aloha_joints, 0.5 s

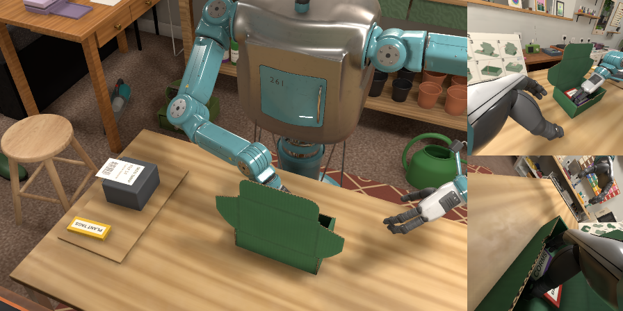R joints 67 4 -70 83 56 -61 -26, 496 119 736, 17 0 -98, 1 100 0, 94, tips 15 -8 124, 21 101 125, 4 101 125. L joints 28 99 -37 103 159 -42 -30, 449 365 877, -15 -69 -71, -98 21 0, 75, tips 15 -2 124, 21 -92 126, 4 -92 125. Torso joints 185. Base. Camera 1248 335 1728, -66 -32 -68, -42 91 -2
[0.480, 1.731, -0.643, 1.804, 2.774, -0.726, -0.527, 0.78, 0.015, -0.002, 0.124, 0.021, -0.092, 0.126, 0.004, -0.092, 0.125, 1.166, 0.073, -1.219, 1.441, 0.984, -1.065, -0.448, 0.98, 0.015, -0.008, 0.124, 0.021, 0.101, 0.125, 0.004, 0.101, 0.125, 0.185, 0.000, 0.000, 0.000]

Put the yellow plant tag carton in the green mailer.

[0.479, 1.730, -0.641, 1.803, 2.772, -0.725, -0.525, 0.78, 0.015, -0.002, 0.125, 0.021, -0.092, 0.126, 0.004, -0.093, 0.125, 1.283, 0.118, -1.165, 1.602, 1.043, -1.214, -0.308, 0.89, 0.016, -0.001, 0.125, 0.021, 0.097, 0.126, 0.004, 0.099, 0.125, 0.186, 0.000, 0.000, 0.000]
